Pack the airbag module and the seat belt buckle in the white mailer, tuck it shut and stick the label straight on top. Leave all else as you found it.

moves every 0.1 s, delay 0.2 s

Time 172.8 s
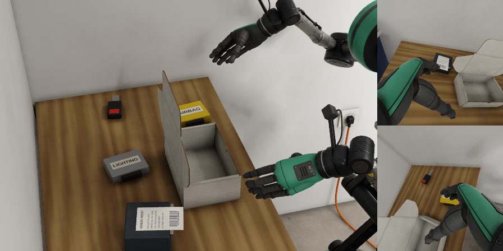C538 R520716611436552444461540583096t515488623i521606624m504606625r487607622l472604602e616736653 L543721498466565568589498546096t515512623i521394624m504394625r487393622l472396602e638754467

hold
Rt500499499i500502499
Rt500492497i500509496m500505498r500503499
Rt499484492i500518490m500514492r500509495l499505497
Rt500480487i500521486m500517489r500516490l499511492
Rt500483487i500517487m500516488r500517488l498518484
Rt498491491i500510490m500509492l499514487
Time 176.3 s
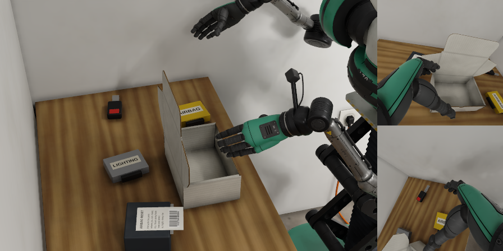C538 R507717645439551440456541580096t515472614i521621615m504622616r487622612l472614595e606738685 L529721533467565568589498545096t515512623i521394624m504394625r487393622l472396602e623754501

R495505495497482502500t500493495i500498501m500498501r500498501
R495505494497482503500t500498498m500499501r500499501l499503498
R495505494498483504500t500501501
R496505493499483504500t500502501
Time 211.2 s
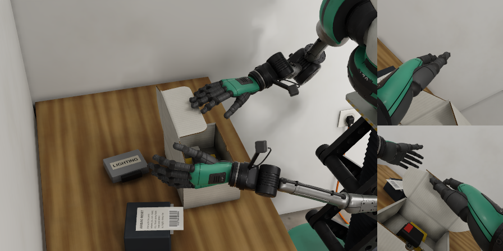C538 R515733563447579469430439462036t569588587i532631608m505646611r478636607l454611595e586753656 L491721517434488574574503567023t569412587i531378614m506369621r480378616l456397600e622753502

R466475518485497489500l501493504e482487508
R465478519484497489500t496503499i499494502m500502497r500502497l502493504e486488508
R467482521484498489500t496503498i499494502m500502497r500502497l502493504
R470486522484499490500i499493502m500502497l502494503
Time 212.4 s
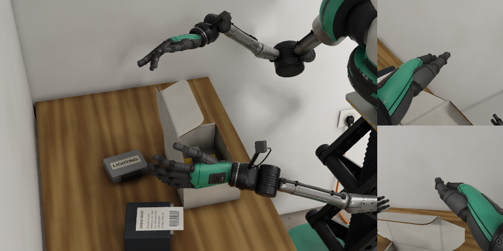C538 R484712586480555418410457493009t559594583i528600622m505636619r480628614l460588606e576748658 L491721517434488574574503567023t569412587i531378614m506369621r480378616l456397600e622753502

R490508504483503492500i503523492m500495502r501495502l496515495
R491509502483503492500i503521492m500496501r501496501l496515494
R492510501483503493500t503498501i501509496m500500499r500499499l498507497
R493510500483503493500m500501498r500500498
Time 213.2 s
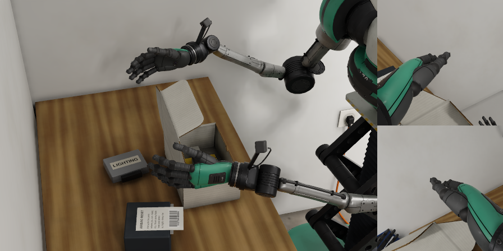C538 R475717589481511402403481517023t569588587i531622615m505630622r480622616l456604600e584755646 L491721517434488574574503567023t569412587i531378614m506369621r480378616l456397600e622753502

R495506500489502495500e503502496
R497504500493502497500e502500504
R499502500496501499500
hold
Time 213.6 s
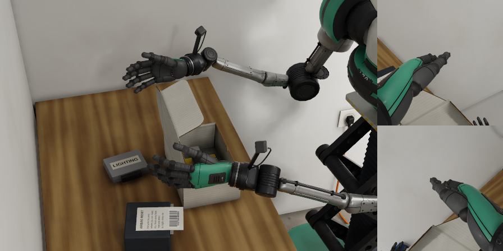C538 R472720589477491403403494523023t569588587i531622615m505630621r480622616l456604600e586757641 L491721517434488574574503567023t569412587i531378614m506369621r480378616l456397600e622753502

hold
R502500495 L499500505
R504500491 L499500511
R510499491 L503500514e502504506
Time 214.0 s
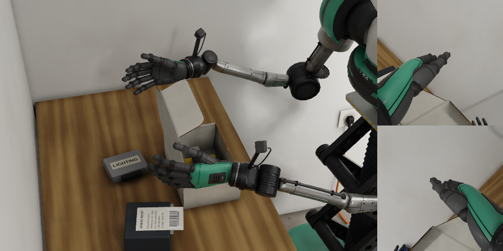C538 R472721589476488404403496524023t569588587i531622615m505630621r480622616l456604600e586757641 L491721517434488574574503567023t569412587i531378614m506369621r480378616l456397600e622753502

R515499493 L509500514e507504503
R517499494e512503508 L513499514e510506505
R518498495e511501515 L513498513
R518499497e513501512 L513500512
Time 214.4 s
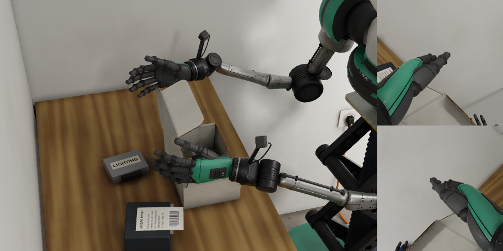C538 R475721585476488404403496524023t569588587i531622615m505630621r480622616l456604600e589759640 L492722522434488574574503567023t569412587i531378614m506369621r480378616l456397600e623755505

R518499497e514502504 L514499512e512505507
R519499494 L514499515e512505505
R519499491l500498501 L513499517
R518499489499499499500l500497501e512502501 L510498519
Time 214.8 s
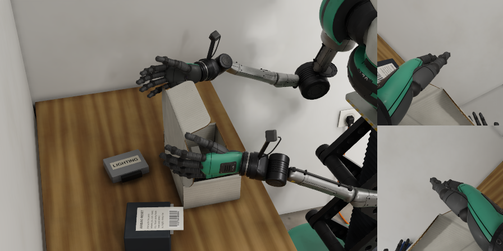C538 R483721585476489404403495525023t569588587i531622615m505630621r480622616l456605599e595759645 L498721526433489573573504568023t569412587i531378614m506369621r480378616l456395599e628757508

R516500488499499498500e509500505 L507499519
R513499486499499496500l500498501e506500501 L504499520502501497500l500502501e502503518
R510498484500499494500e502501494 L501498520503501494500l500502501e498502518
R508497483501499493500e500502490 L499497519503500493500e494501517
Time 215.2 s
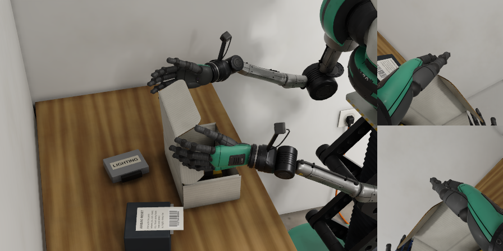C538 R490721581476490403403496525023t569588587i531622615m505630621r480622616l456603600e601760645 L503721533433489574574504568023t569412587i531378614m506369621r480378616l456396600e632760514

R507497482501499492500e497502489 L498497519503500492500e492500514
R506497484501499492500e496501490 L497497518503501493500l500505503e492499510
R504498486500499494500l501493504e495500493 L497498515503502495500l500507504e493498507
R502499490499498496500r499495503 L497499511r499505503l500507505e495499503
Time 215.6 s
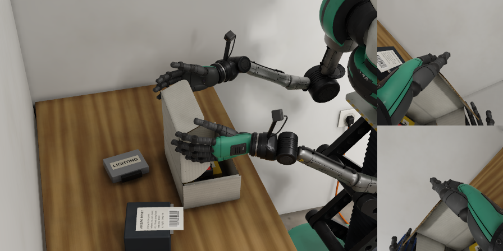C538 R494720575475494403403505525023t569588587i531622615m505630621r480624615l456607598e601761642 L503720540431495573573495568023t569412587i531378614m506369621r480376615l456393598e630760521

Rr499493504l501492504 L498499508502502499500r499508504l500507505e497499500
Rr499491505l501493504 Lm500501500r499509505l500507504
Rr499490506l501493504 Lr499510505
Rr499490506 Lr499510505
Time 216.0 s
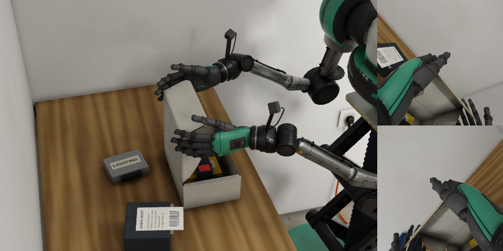C538 R494720573474498404404510526023t569588587i531622615m505630621r481628612l456605599e600761640 L503720542431498572572490569023t569412587i531378614m506369621r481372612l455395600e629760523

Rr499490506l502494503 Lr499511506l502506502
Rr499490506 Lr499511506l502505502
Rr500489506
Rl502496502 Lr500511506
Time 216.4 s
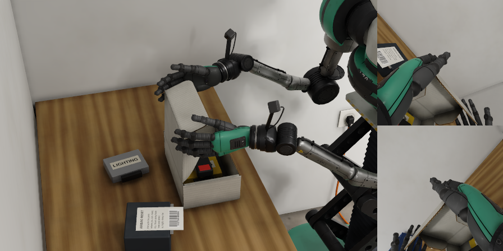C538 R494720573474498404404510526023t569588587i531622615m505630621r480625614l455603600e601761640 L503720542431498572572490569023t569412587i531378614m506370621r480375613l455397601e629760523

R504500494r499489505 L501501507
R508502495497498501500l502497502e504500508 L505503509502503502500r499512506l502503502e506501494
R511504496497498502500r499489505e507498516 L508505510502503503500l502503502e510502489
R514506497497497502500e509497519 L511507510502503504500r499512506e513502486
R514508497497497502500l501497501 L512509510502503504500r498512506e515502484
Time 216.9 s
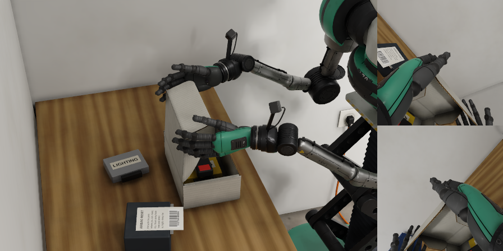C538 R495720574473497404404509527023t569588587i531622615m505630621r481623615l456602601e602761642 L504721542430498572572491569023t569412587i531378614m506370621r481376614l456398601e630760523

R514510497496497502500r498490505l501498501 L511510510502503503500l501503501e515501486
R514511497496497502500 L511511510502503503500r497511506e515501492
R513512497497497502500r497491505 L511512510502503503500l500502501e515502497
R513513498497497502500 L511513510502503503500r496510505
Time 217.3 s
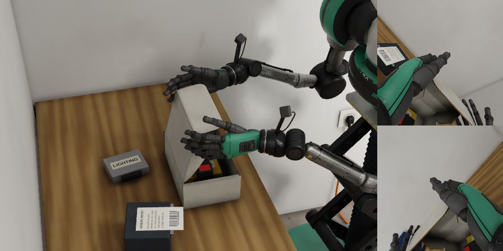C538 R501723575473495404404504526023t569588587i531622615m505630621r482622616l457603600e608760648 L509723544431495572572496569023t569412587i531378614m506370621r482378616l457398601e637761518

R512513498496497502500r496492504l499498501 L510513510502503503500
R512513497496497502500 L510514510503503503500r495510504
R511513497497497501500r495493503 L509515509503504503500l499502501
R511514497497497501500l499498501 L508515509502504503500r494509504
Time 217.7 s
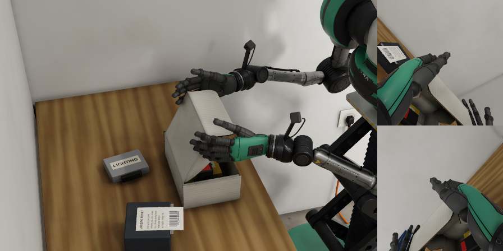C538 R507727576474492404404498526023t569588587i531622615m505630621r482621617l457603601e614759654 L515727545431492572572502569023t569412587i531378614m506370621r482379616l457397600e644762518

R510514497497497502500r496494503l499498501 L508515509502503503500r495507504
R509515497497497503500r497495503l499498501 L507515509502503503500
R508515497496497502500r497495502 L507516508502503503500r496506503
R508515497497497502500r498495502 L507516507502503503500
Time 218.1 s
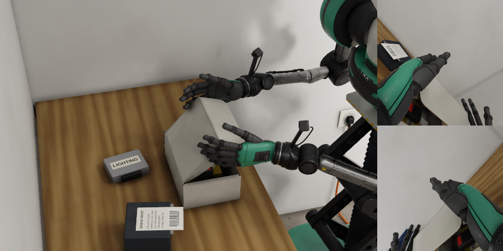C538 R512732577474490404404494526023t569588587i531622615m505630621r480620617l456603600e618756661 L520732547432489572572506569023t569412587i531378614m506370621r480380617l456397600e650762518

R508515497497497503500r498496502 L506516507501503503500
R507516497497497503500l501497502 L505517507501503503500r497505502
R506516497497498502500r499497501l502497502 L504517506502503503500
R505515497497498502500r499497501l502496502 L504516506502502503500r497504501l502503502
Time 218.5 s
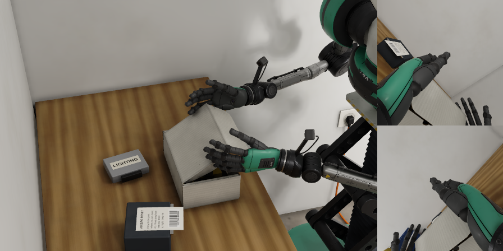C538 R516737578476487404404489526023t569588587i531622615m505630621r479620617l454604599e617752668 L523738548433487573572511568023t569412587i531378614m506370621r479380617l455396600e655762517

R504513497498497502500r499498501 L503515505501502503500r498503501l502504502
R502510498498498502500r499499501l502495503 L502511505r498502500
Rr499499501l503495503 L500506504502503501500r498501500l503504503
Rr499500500 Lr497500500l503505503
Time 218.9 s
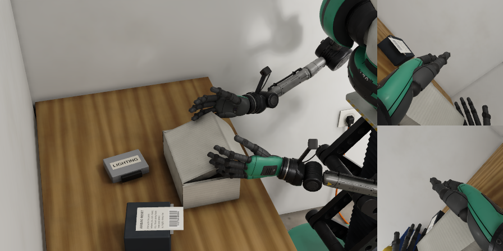C538 R518744578477484404404485525023t569588587i531622615m505630621r479620617l455605599e615749672 L526744549434484573571515568023t569412587i531378614m506370621r479381617l455395599e657762517

R500500497r499500500 L499502503502502500500r497500500
Lr497500500
Rr499500500l502495503 Lr497500500
Ll502505503
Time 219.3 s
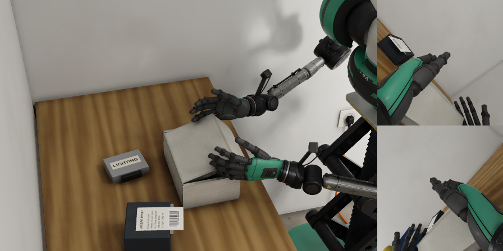C538 R518745578477483404405485526023t569588587i531622615m505630621r480621617l456604600e614749673 L526745549434483574572516568023t569412587i531378614m506370621r480380616l456396600e657761516

Lr498500500l502506503
Rr499500500l502494503 Lr498500500
hold
Rr499500499
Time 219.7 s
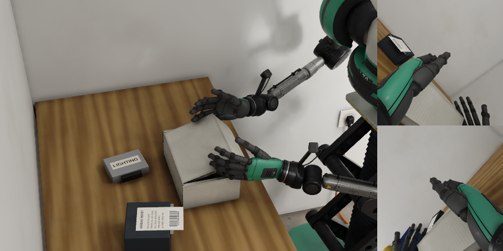C538 R518745578477483404405485525023t569588587i531622615m505630621r480622616l456604600e614749673 L526745549435483574572516568023t569412587i531378614m506370621r480378616l456396600e657761516

hold
hold
Lr497500501
hold
